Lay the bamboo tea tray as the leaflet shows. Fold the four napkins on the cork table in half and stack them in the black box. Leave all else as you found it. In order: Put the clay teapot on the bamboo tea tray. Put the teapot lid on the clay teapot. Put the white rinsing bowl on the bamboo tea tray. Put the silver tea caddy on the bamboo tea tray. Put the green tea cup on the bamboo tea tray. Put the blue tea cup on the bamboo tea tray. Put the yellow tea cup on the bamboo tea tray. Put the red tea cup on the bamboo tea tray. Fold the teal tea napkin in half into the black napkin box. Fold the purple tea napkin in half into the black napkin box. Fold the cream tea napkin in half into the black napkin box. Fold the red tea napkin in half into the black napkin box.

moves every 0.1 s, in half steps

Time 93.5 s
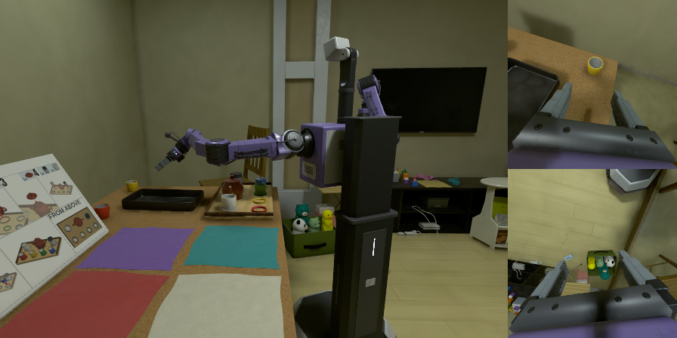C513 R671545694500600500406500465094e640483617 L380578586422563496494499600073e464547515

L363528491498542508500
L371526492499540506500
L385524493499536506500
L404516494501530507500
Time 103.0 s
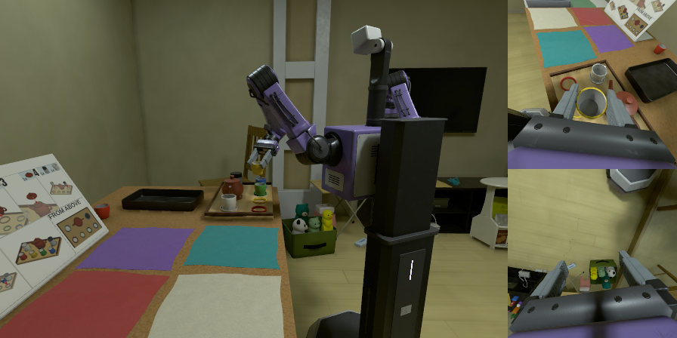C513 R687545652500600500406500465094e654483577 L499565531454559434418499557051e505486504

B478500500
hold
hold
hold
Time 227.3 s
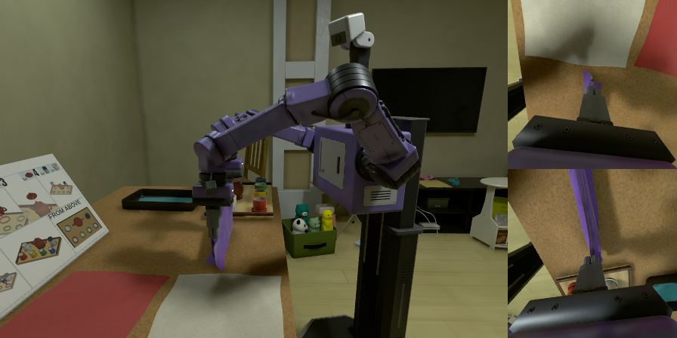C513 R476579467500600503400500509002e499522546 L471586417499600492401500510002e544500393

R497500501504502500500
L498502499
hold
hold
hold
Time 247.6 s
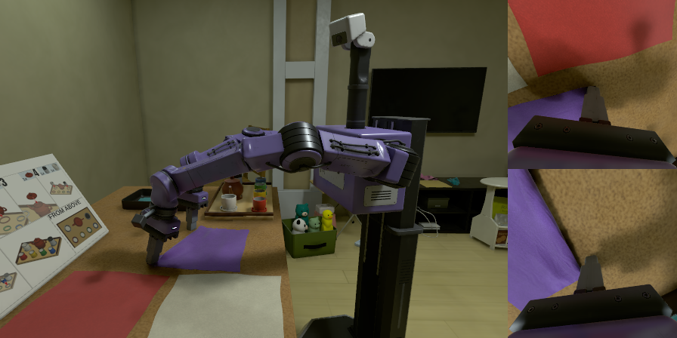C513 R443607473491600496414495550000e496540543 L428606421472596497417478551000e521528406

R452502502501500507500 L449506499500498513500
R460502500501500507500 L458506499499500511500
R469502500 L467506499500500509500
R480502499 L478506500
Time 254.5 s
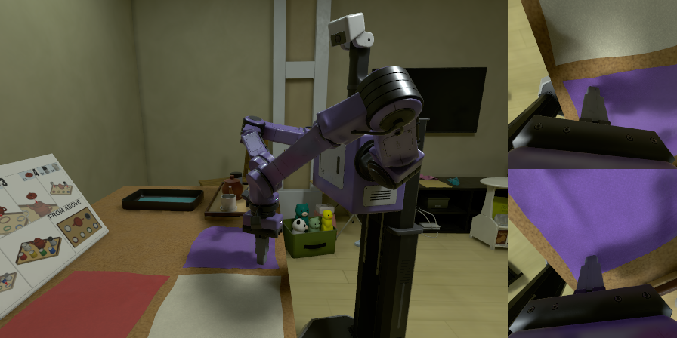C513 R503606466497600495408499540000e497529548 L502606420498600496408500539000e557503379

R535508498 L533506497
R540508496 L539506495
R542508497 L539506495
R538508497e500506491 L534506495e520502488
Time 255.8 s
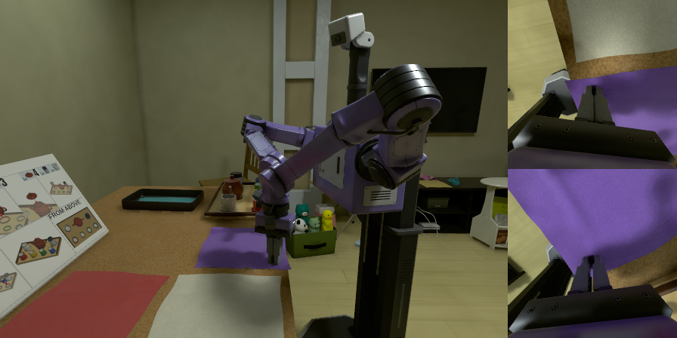C513 R511606465498600496408499540010e497528546 L510606419498600496408500539008e562502376

R479464502502494501503 L481462502500494500507
R466464505502486501500 L468464501503486499500
R454470506503478499516 L454472501503478499510
R449480508504472497500 L446480499504472500500
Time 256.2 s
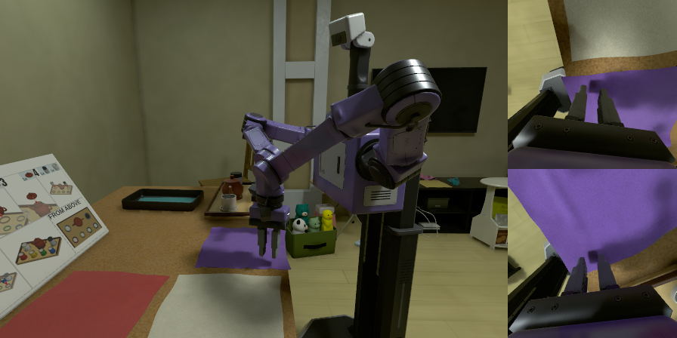C513 R506601466498600497406499533022e497526548 L505600419499600496405500532023e563500378

R444486507504470497511 L443486498504470500510
R444488509504468497500 L441488497504470500500e467502517
R444490509504468500507e495520511 L440488499504470497508e464504518
R448490509505470498500 L445490499503470499500
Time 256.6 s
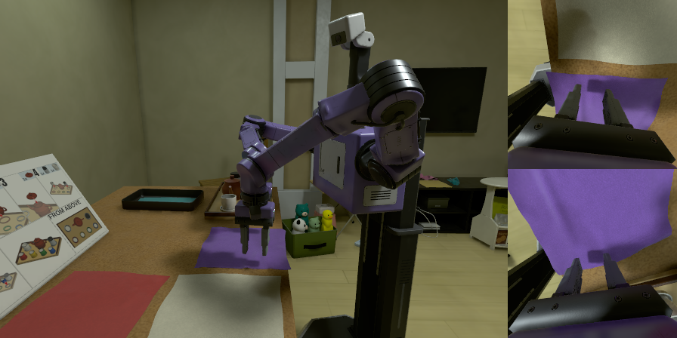C513 R498599467499600499401499517040e497528550 L496599419500600498401500517041e558500381

R453492508505474498503 L452492498503474499503
R463492506503480499500 L461494498503480499500
R475494505501484498500 L471496499503486499500
hold
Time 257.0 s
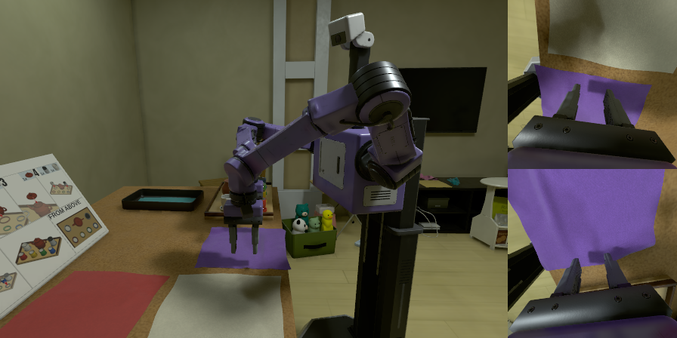C513 R492598468500600500400500506043e496530551 L490598419501600500400501506044e554500383

R493500501 L493498501
L497498501500498500500
hold
R500500500
L500500500
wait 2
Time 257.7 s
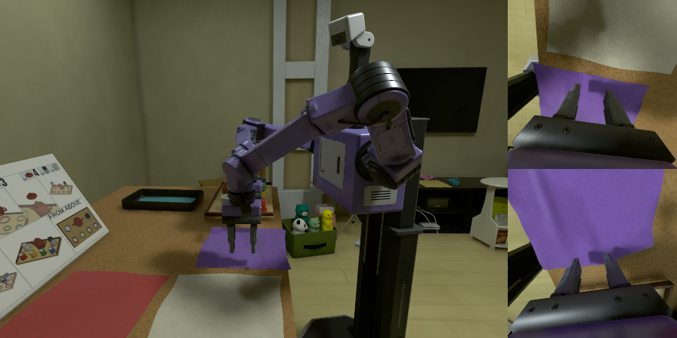C513 R492598468501600500400501505043e496530551 L490597419501600500400501505044e553500384

R502498501
hold
hold
R502498501
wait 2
R500506500 L500506500
R500514500 L500514500
R502526501 L500526500
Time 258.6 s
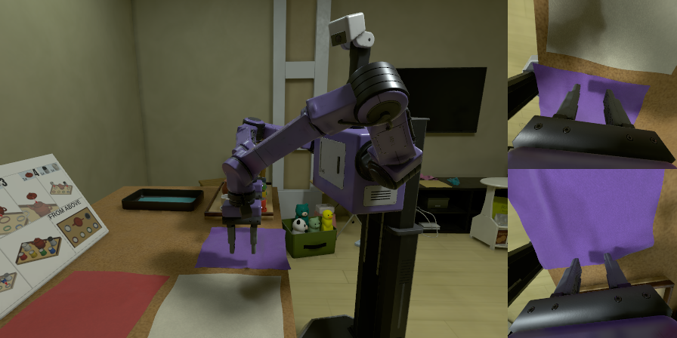C513 R492598468501600500400501505043e496530551 L490598419501600500400501505044e553501384

R502534501499500502500 L498534499
R503538499 L498538499
R503536499 L501536498
R502530501 L500530500
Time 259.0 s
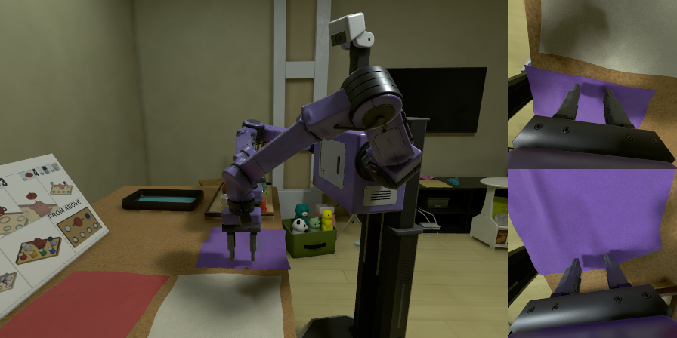C513 R492603468500600500400500505043e496533550 L489603419501600500400501505044e550502384

R500524500 L501526498
R500518500 L500520500
R500516500e498514499 L500516500
Re498514499
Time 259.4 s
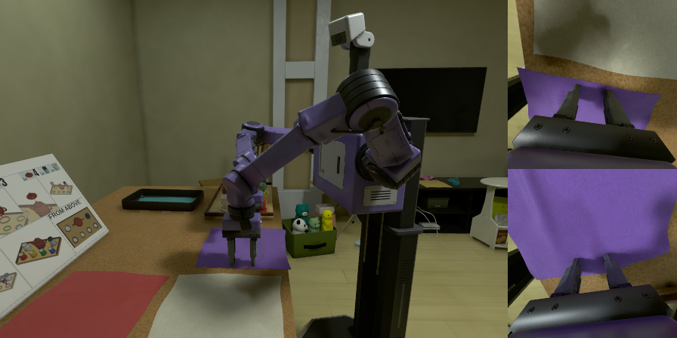C513 R492607468500600500400500505043e496534550 L489607418501600500400501505044e549503384

hold
L500508500500500500500
hold
hold
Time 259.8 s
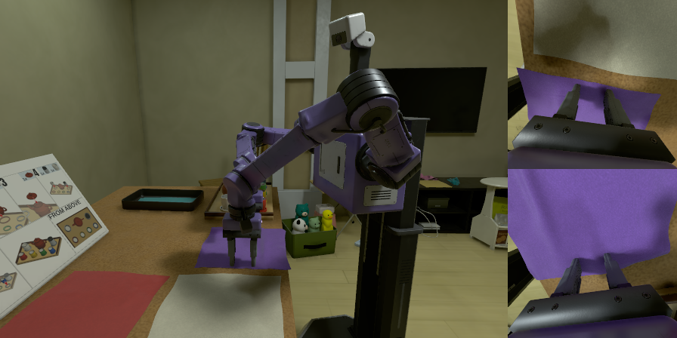C513 R492607468500600500400500504043e495535550 L489607418500600499400500505044e549503384

hold
R500506500502500501497 L500508500503500499496
hold
R497506501502500501497
R497506501500502500490 L500508500500500500500
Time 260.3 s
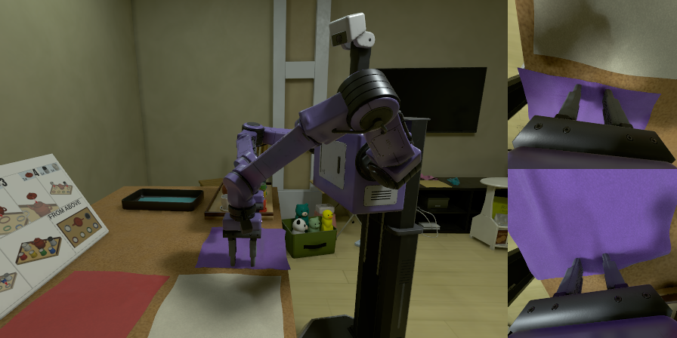C513 R493607468500600500400500504038e495535550 L490607418500600500400500505041e549504384

R496506500500502500497 L500508500500500500495
R496506500500502500505
hold
hold
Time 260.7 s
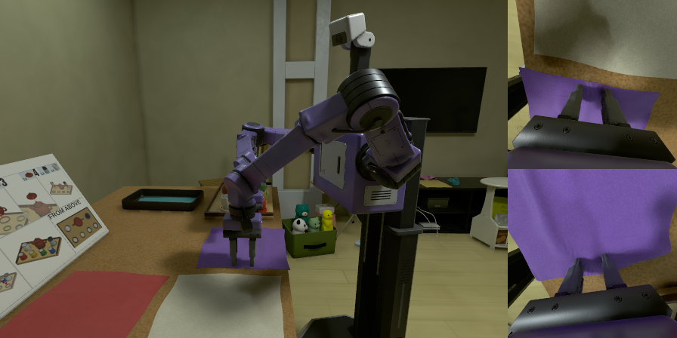C513 R492607468500600500400500505036e495535550 L490607418500600499400500505036e549503384

R497506501500500500496 L500508500500500500496
hold
L498508499500500500497
hold
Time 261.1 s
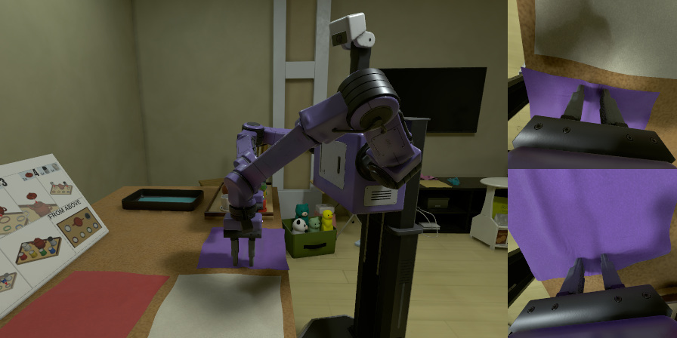C513 R493607468500600500400500505032e495535550 L490607418500600499400500505031e549503385

R497506501500500500496 L497508501503498499497
hold
R496506500500500500495 L497508501500500500495
L498508499500500500500
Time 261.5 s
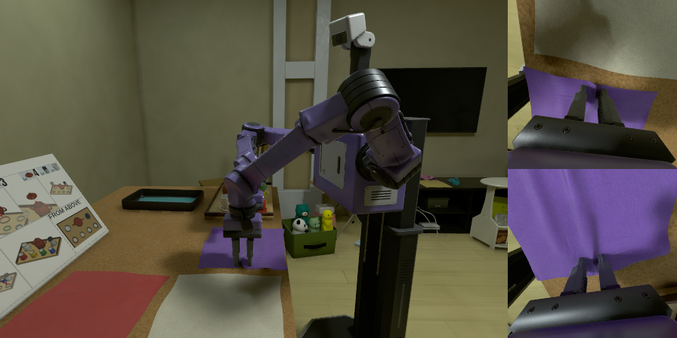C513 R493607468500600500400500505024e495535550 L490607419500600500400500504024e549503384

hold
hold
R496506500502500501496 L498508499501500498496
hold
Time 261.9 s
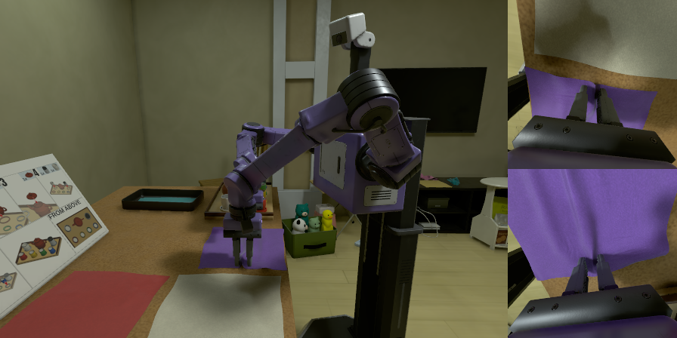C513 R492607468500600500400500505021e495535550 L490607418500600499400500505021e549503385

L498506499
L498506499500500500497
R497506501500500500495 L500506500502500501495
L500506500
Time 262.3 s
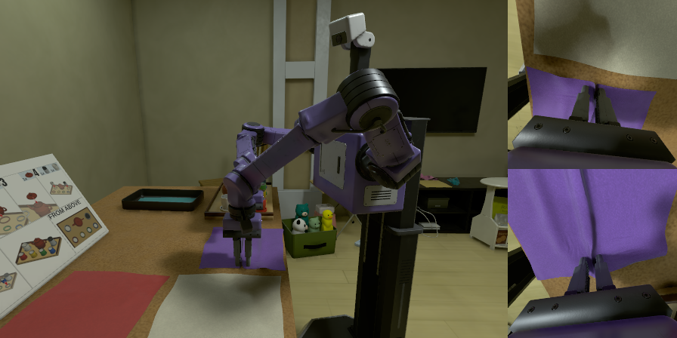C513 R492607468500600501400500505016e495535550 L490607418500600499400500505016e549503385

R497506501499500502496 L500506500500500500496
hold
hold
hold
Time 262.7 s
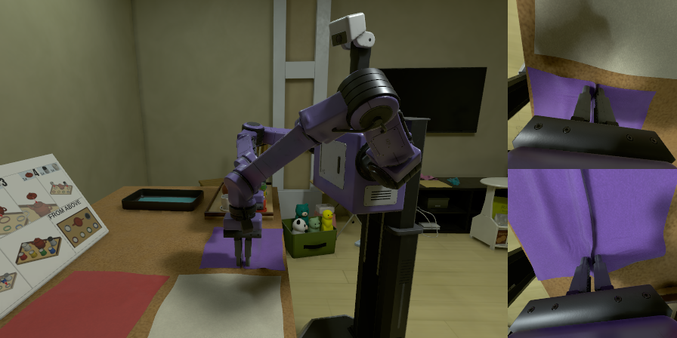C513 R493607468499600500400499505012e495535550 L490607418500600499400500505013e549503385

R496506500500500500496 L498506499503500499495
hold
R496506500500500500497
hold
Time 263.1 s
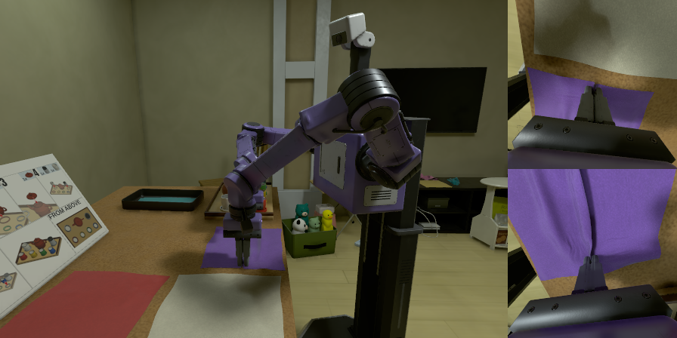C513 R493607468500600500400500505002e495535550 L490607419500600500400500505006e549503384

R497506501500500500506
R497506501500500500495 L498506499500500500495
R497506501
L500506500
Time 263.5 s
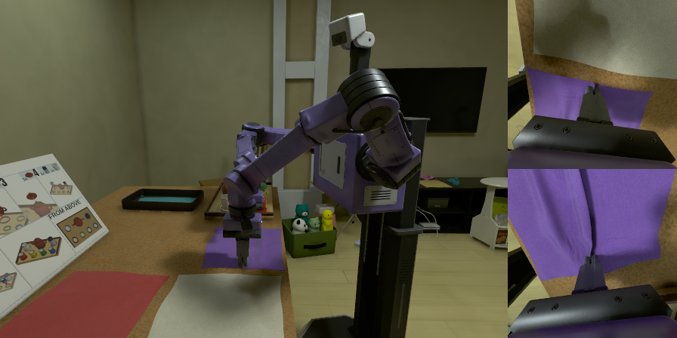C513 R492607468500600500400500505002e495535550 L490607418500600500400500505002e549503384

hold
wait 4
R497498501500502500500 L500498500
R497488501 L500488500501500498500
R497470501500504500500 L500472500e513496493
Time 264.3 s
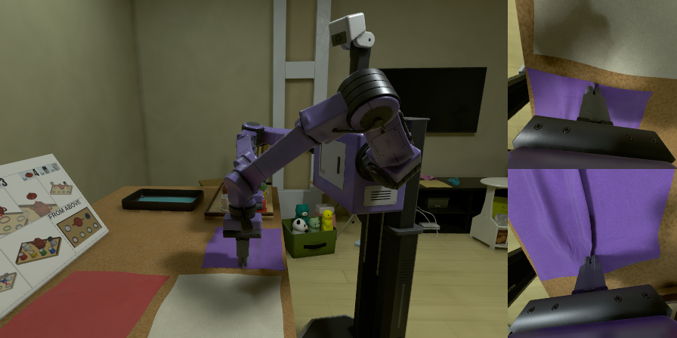C513 R492606468500600500400500505002e495535550 L490606418500600500400500505002e549503384

R500450500 L500452500501502498500
R502430501 L500430500
R503414499 L500416500
R500404500e511452505 L496404500
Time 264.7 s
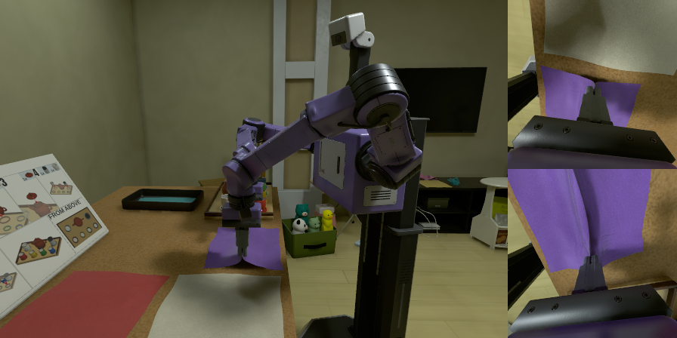C513 R492597468500600500400500506002e496529551 L490598418500600500400500506002e553501383

R497398496500502500500e513452502 L489398499497502501500
R489400495498506499500 L476398494494506504500
R480404490494510499500 L462402492490510506500
R470412484492516498500 L443412489486514509500
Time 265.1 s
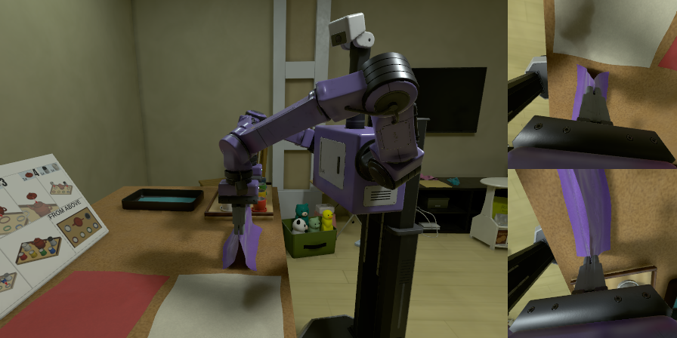C513 R491582467500600499400500509002e498522551 L487582418499600498400499508002e557496385

R463422481488520496500 L429422486485518512500
R456436477487522498500 L416434484483522516500
R453448474486524497500 L408446482482524518500e467500526
R449460472485526499500 L404460482481524519500e461506523
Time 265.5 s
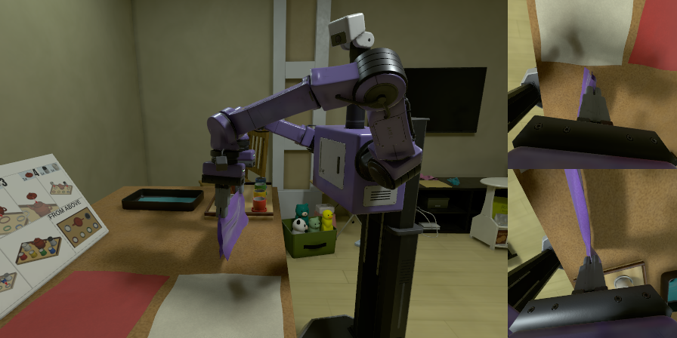C513 R485571464501600493402502519002e500518551 L475571415492599490402493518002e554494390

R448470471483528498500 L400470480480524521500e460512522
R444478469484528501500 L399478482479524523500
R444484469484528501500 L396480483481524524500
R443486466483530503500 L395482485483524525500
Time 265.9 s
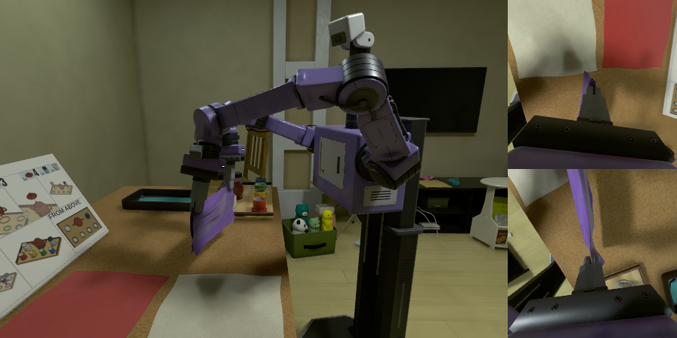C513 R477567459500599485406505533002e500518549 L460567413480596482406486532002e548496394

R443488466483530503500 L395484485483524525500
R440488463483530503500e497514480 L395488485484524528500
R440490463482530504500 L395488485484524528500
R439490462482532504500 L395490486484524530500e463530510
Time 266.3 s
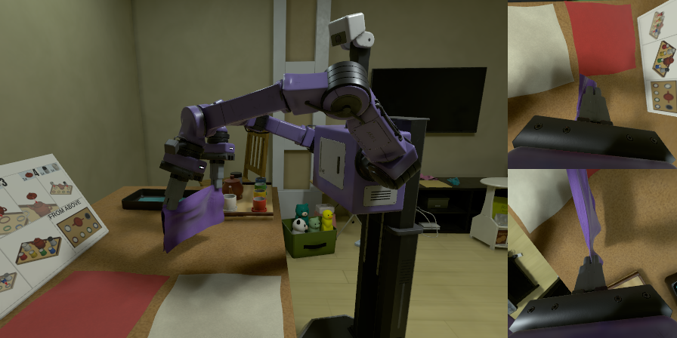C513 R468565454496597476412507547002e499519545 L444565410465591478413478544002e542499397

R437492461482532504500 L394490488487524529500e464534509
R436492458482532504500 L394490488489524530500e462538508
R434492457483532507500 L394492488489522530500e462540512
R432492456482532509500 L392492487490522533500
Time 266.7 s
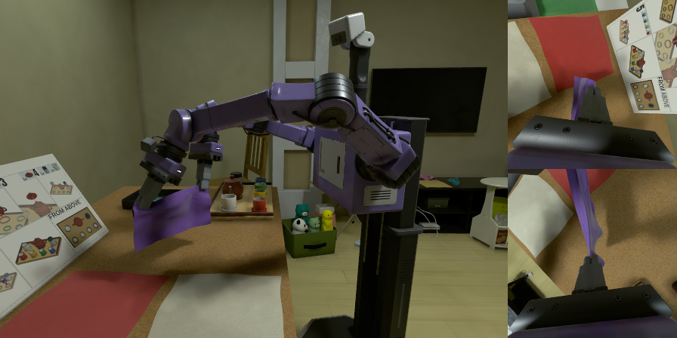C513 R458564448489594469421511560002e500521541 L428563409450583477423469556002e536504399

R432492456482534509500 L393492490490522533500
R431494455482534509500 L393492490492522534500
R432494454484534510500 L395492491494520533500
R432494454484532510500 L397494490495518531500
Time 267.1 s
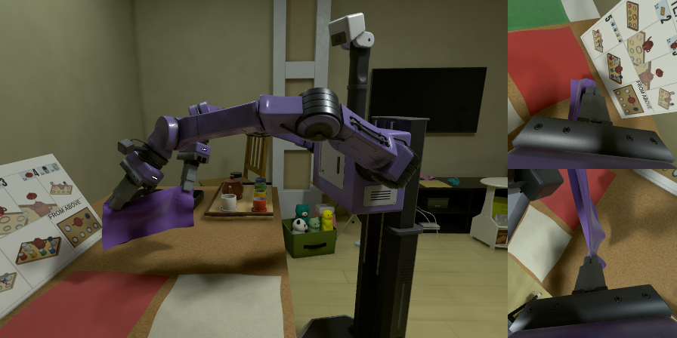C513 R447563441479591463432514572002e501522533 L412562408435573481436460566002e530511402

R435494456486530511500 L403496491498518530500
R441496461488528510500 L414496492497516528500
R449496467489524508500 L428496495499514524500
R463496476492518507500 L445496497499510520500
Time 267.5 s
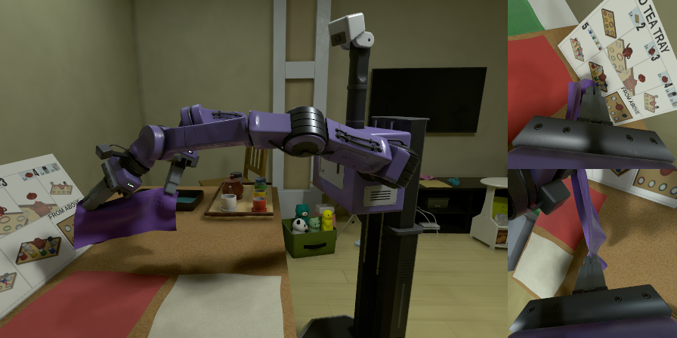C513 R438563435470587461443516581002e503524524 L398561407424563486448453571002e524520405

R475496483493512505500 L462498496
R487498491 L477498497
R494498495499504502500
L494500499498500504500
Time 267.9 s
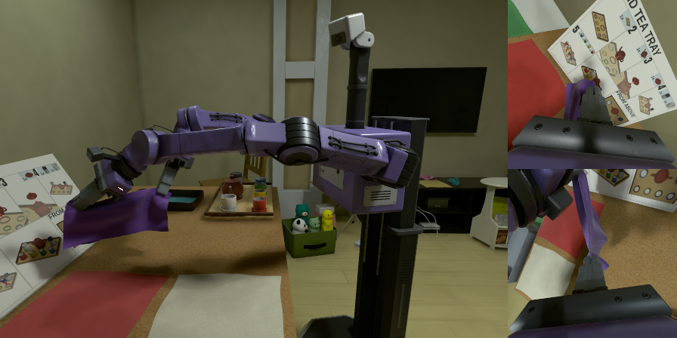C513 R434562433466585460447517583002e505526520 L394561406420559488452450573002e521525408

hold
hold
hold
hold
hold
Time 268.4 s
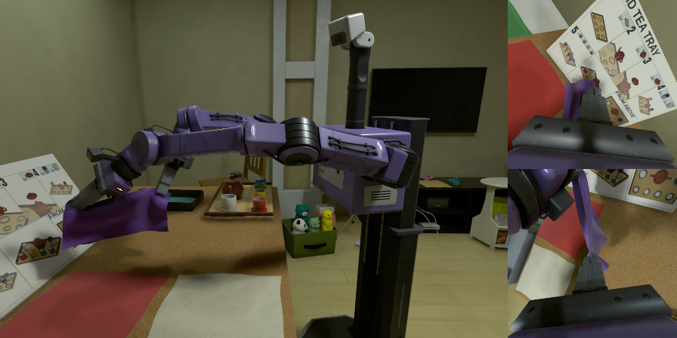C513 R434562433465585461448517583002e505526519 L393561406420558488453450573002e521525408

B500500499
B500500493
B500500482
B500500468
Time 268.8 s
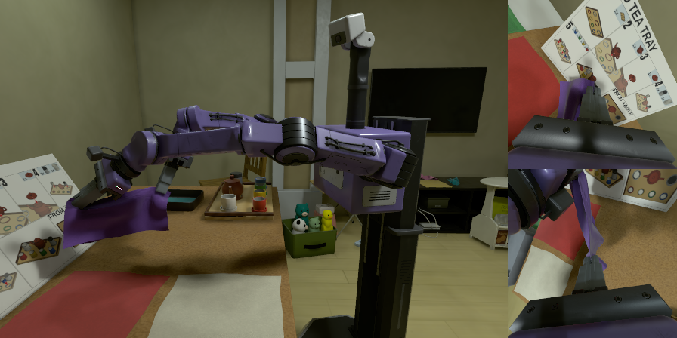C513 R432562437464585462450517585002e506526520 L391561412419558491455450574002e520525409

R501500507 L497500505500500500500 B500500455
B500500444
L497500505 B500500434
R502498505 L498498504 B500500427
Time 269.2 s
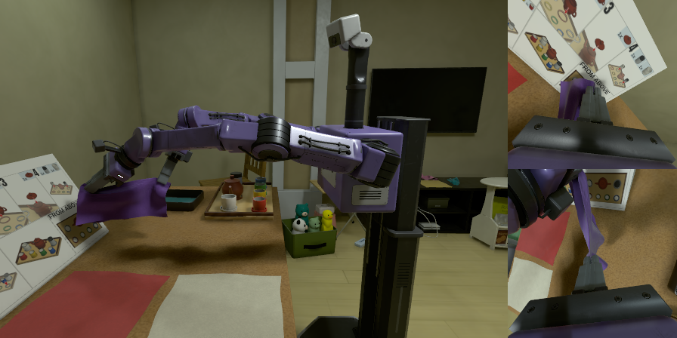C513 R425563465459585468465517592002e511526534 L380561447419559504468450580002e508525421

B500500422
B500500419
R504498502500500500500 L501500503 B500500418
B500500419
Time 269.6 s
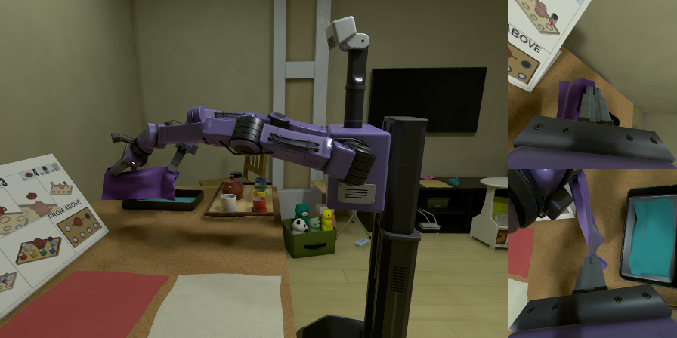C513 R423562504452585479486517598002e522526552 L375561497422559522487450586002e494525443

B500500424
B500500430
L499500497 B500500439
B500500449
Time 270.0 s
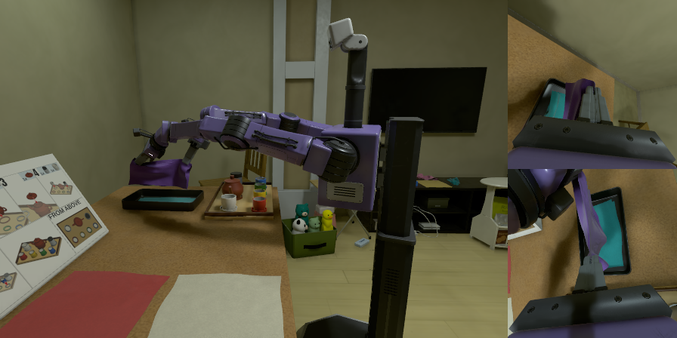C513 R428562537449585488505517598002e535526566 L380561539428559537504450587002e486525465

R503500495 L498500495 B500500461
B500500474
R501500494 L497500492 B500500487
R500500491 L497500492
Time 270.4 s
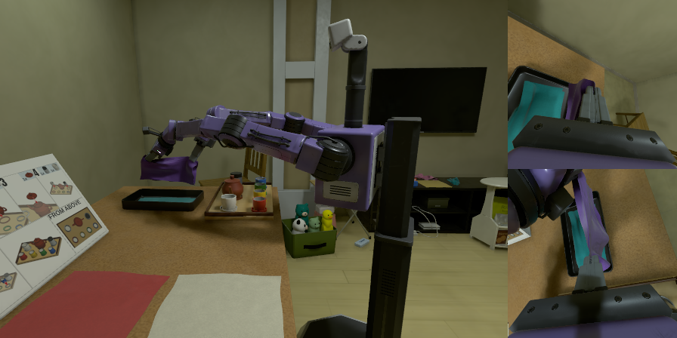C513 R431562548448585491512517598002e541526570 L383561553430559541509450586002e484525474

hold
hold
R503498499
hold
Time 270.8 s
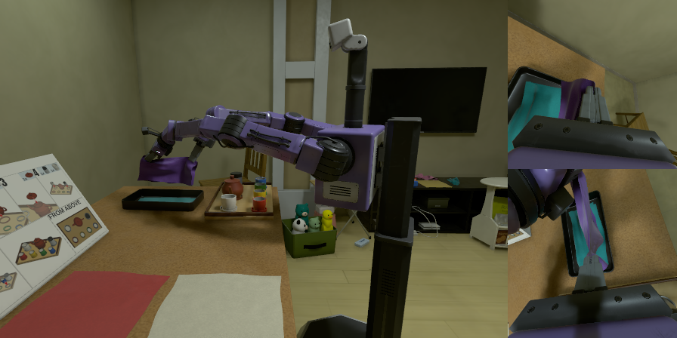C513 R431562547448585491512517598002e541526570 L383561552430559542509450586002e483525473

hold
hold
R500500500 L500500500500500500500
hold
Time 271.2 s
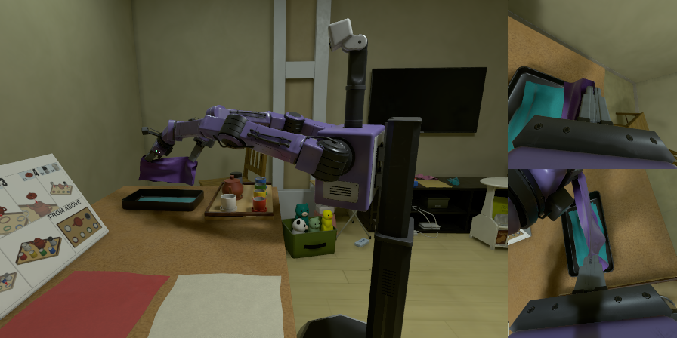C513 R431562547448585491512517598002e541526570 L383561552430559542509450586002e483525473

hold
hold
hold
hold
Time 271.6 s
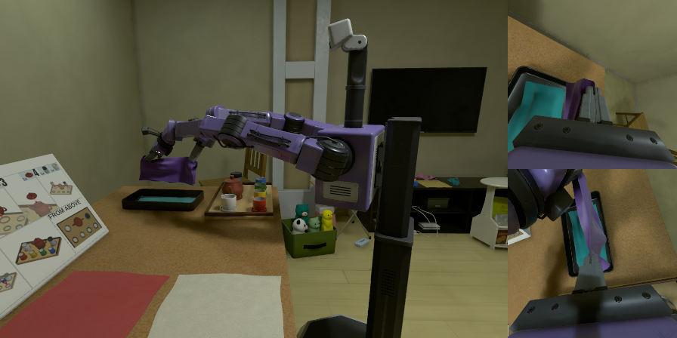C513 R431562547449585491512517598002e541526569 L383561552431559542509450586002e483525473

hold
hold
hold
hold
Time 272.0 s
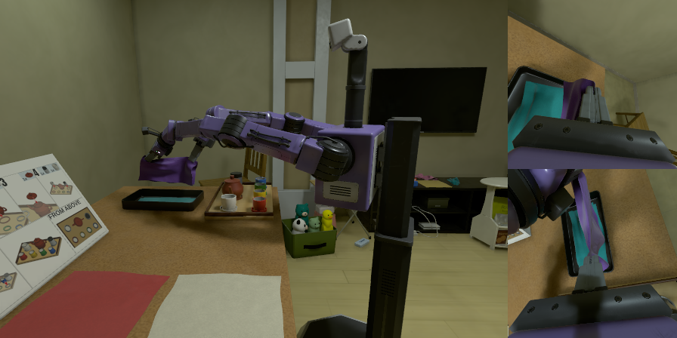C513 R431563547449585491511517598002e541526569 L383561552431559541509450586002e483525473

hold
hold
hold
hold
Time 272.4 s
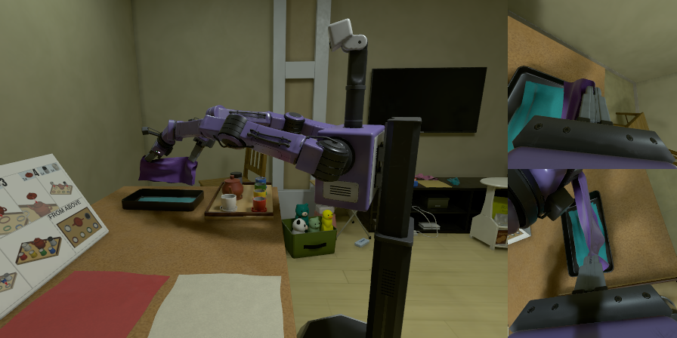C513 R431563547449585491511517598002e541526569 L383561552431559541509450586002e483525473

hold
hold
hold
hold
hold
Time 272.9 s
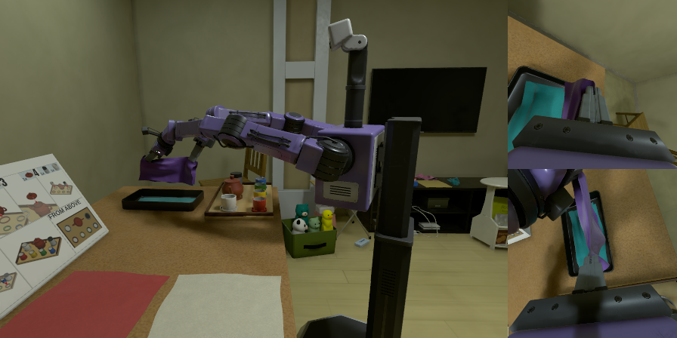C513 R431563547449585491511517598002e541526569 L383561552431559541509450586002e483525473

hold
hold
R500506500 L499504502501498503500
R501514503497498501500 L498510504503498504500
R499528506 L496524507504496505500
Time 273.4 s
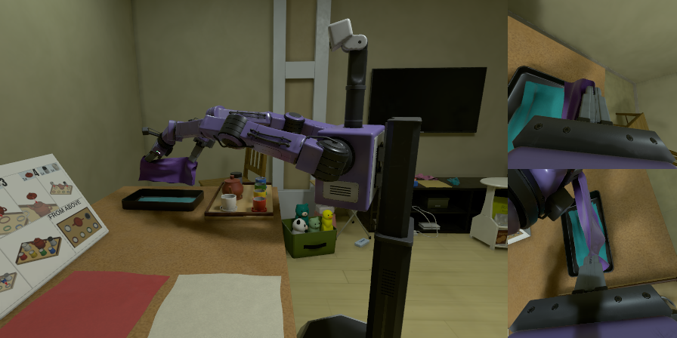C513 R431563547449585491511517598002e541526570 L383561552430558541509450586002e484525473

R497538510496498500500 L495538511507498504500
R497550514 L495554513
R497558514 L494562515506500501500
R498564513 L495568513506500501500
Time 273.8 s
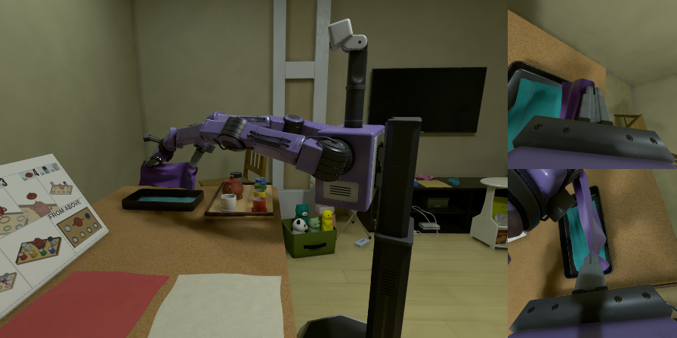C513 R430570549449585489510519598002e541529572 L382568554429556542509447585002e483528475

R498564508 L495570509
R498562499499500502500 L496570498
R497562489498500504500 L495568488
R496560478495500504500 L494566477498500499500
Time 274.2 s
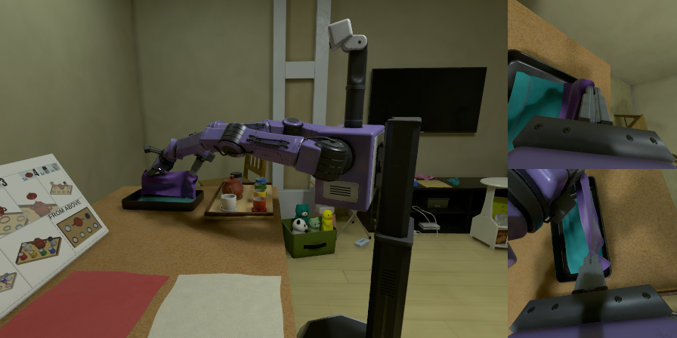C513 R430579549448585489510519598002e540533574 L382579555429555544509446583002e483533476

R496560469493502505500 L494564468496500500500
R496558460493502505500 L495560461489500499500
R497556453493500505500 L493558456485502499500
R496552451492500503500 L495552453481502497500
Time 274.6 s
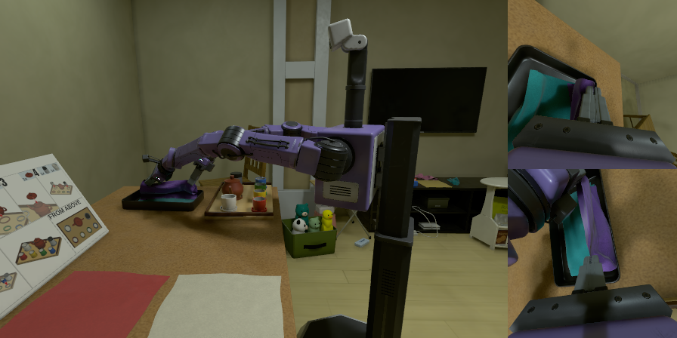C513 R429588544446583486510523597002e540536573 L381588550429557542509449586002e482535474

R496548446490500502500 L493550447479504496500
R496544442490500502500e495534475 L493544444478504495500
R495540439487500503500 L493542440478504495500
R495536439487500503500 L493536443479504494500
